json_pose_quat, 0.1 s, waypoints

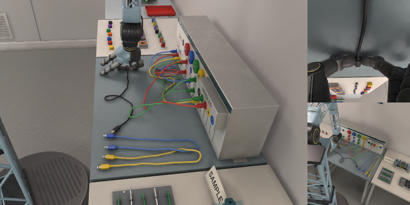R 576 20 856, 12 40 -91, -91 40 6, 9, tips 0 -19 156, 30 123 159, 0 14 159, -30 118 163. Camera 34 -1026 1566, 44 65 -62, 84 -54 3
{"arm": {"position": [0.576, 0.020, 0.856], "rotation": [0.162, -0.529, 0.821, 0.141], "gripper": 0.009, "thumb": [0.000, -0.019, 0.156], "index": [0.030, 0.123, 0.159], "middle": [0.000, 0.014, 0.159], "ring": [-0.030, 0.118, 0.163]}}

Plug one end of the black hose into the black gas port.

{"arm": {"position": [0.579, 0.021, 0.864], "rotation": [0.171, -0.531, 0.819, 0.134], "gripper": 0.000, "thumb": [0.000, 0.003, 0.143], "index": [0.030, 0.113, 0.167], "middle": [0.000, -0.021, 0.133], "ring": [-0.030, 0.110, 0.169]}}
